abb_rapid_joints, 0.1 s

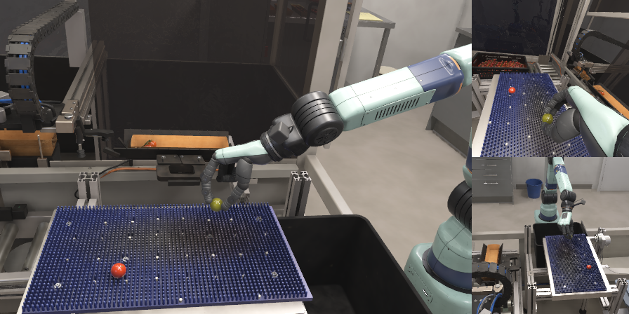R joints -4 17 0 91 -27 27 67, 654 36 1052, 32 26 -91, 80 -60 10, 18, tips 16 30 124, 24 62 125, 6 64 125, -10 43 58, -22 41 52. Camera 763 669 1516, -18 -85 -50, -98 16 9
MoveAbsJ [-4.4,17.1,0.1,91.5,-27.0,26.9,67.5], vmax, fine, tool0;
g_MoveTo 18.3;
Set_thumb [15.6,29.8,124.3];
Set_index [23.8,61.7,125.1];
Set_middle [5.9,64.4,125.4];
Set_ring [-10.4,42.5,57.6];
Set_little [-21.8,41.3,52.3];

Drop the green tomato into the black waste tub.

MoveAbsJ [-6.0,8.5,1.3,100.0,-28.0,32.3,63.6], vmax, fine, tool0;
g_MoveTo 3.0;
Set_thumb [15.6,36.8,122.3];
Set_index [22.8,59.7,124.1];
Set_middle [5.9,59.4,123.4];
Set_ring [-10.1,42.3,57.8];
Set_little [-21.4,40.9,52.9];
